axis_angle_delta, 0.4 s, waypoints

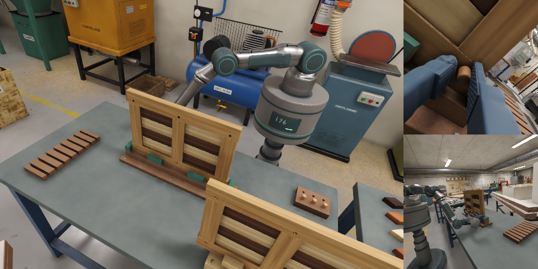R 610 -565 848, 100 -7 2, -7 -90 43, 20. Base. Camera 1248 -82 1535, -74 -24 -63, -39 92 10

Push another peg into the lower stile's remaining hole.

position: -2.5 0.0 0.0; rotation: -0.50 0.79 -0.37 0.2
base: 0.0 0.0 0.0
